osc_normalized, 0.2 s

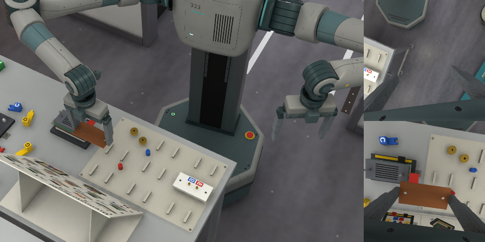R 567 -258 971, 0 0 -100, 17 99 1, 120. L 449 361 1092, 0 0 -100, -39 92 0, 128. Base. Camera 1326 264 2279, -56 -16 -81, -31 95 2

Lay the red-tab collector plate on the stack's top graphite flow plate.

[-0.145, -0.277, 0.005, 0.000, 0.000, 0.000, -0.80, 0.000, -0.002, 0.001, 0.000, 0.000, 0.000, -1.00, 0.000, 0.000, 0.000]
